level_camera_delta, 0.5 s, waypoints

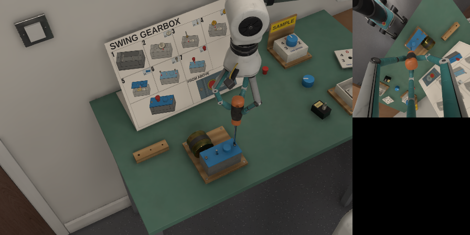R 102 807 653, -1 100 2, -56 -2 83, 25, tips 0 -21 198, 18 11 199, -11 7 197. Base. Camera 1055, -6 79 61, 100 7 0

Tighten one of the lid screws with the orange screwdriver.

R502505499500533500485t502526491i468473482m519488492 B500500500
